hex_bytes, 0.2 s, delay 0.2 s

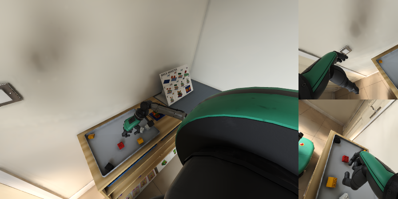R -94 562 373, 2 100 2, -93 2 -37, 12, tips 18 28 106, 17 66 108, 6 44 74, -10 40 66, -21 39 60. L -394 125 203, -1 100 0, 71 1 -70, 96, tips 15 12 123, 21 -106 124, 4 -106 125, -13 -107 122, -28 -104 102. Base. Head -45 37. Camera 646, 1 61 79, 100 -2 0

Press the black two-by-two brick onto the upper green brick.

8EFA1F7F28008095D8E06800800800800800800800800800800800800800800800800800800800800800000800800800800800800800800800800800800800800800800800800800800
